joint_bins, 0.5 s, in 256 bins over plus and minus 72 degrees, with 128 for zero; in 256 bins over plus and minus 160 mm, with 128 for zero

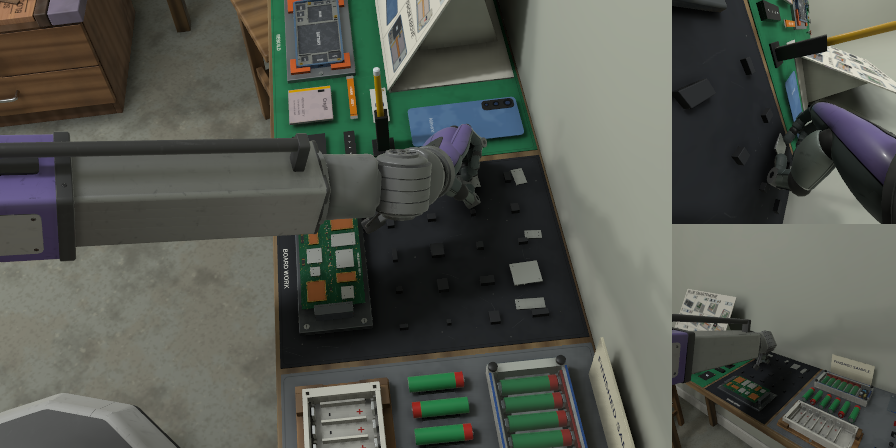R joints 4 71 237 55 -42 -127, 863 48 6, 61 -9 -79, 21 98 4, 5, tips 17 28 104, 18 61 105, 6 36 86, -8 31 78, -18 32 70. Torso joints 698. Base. Camera 553 -608 908, 10 58 -81, 95 -30 -10

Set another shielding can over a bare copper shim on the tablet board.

128 129 127 127 128 129 0 128 130 127 129 126 127 128 125 122 128 127 123 129 127 123 128 128 128 128
